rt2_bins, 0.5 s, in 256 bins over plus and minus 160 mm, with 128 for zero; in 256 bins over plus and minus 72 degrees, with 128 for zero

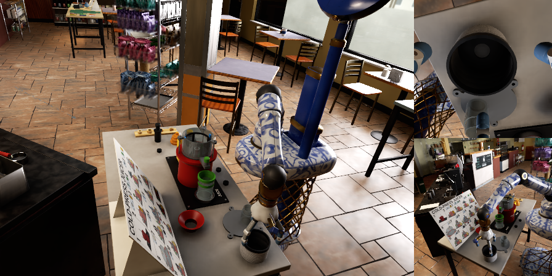R 361 484 115, 0 -1 -100, 74 -67 0, 120, tips 0 -68 147, 59 34 146, -59 34 147. Base. Camera 834 1052 878, -34 -80 -50, -94 34 9

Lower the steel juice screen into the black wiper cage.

0 126 129 123 128 128 128 38 128 128 128 128 128 128 128 128 128 128 128 128
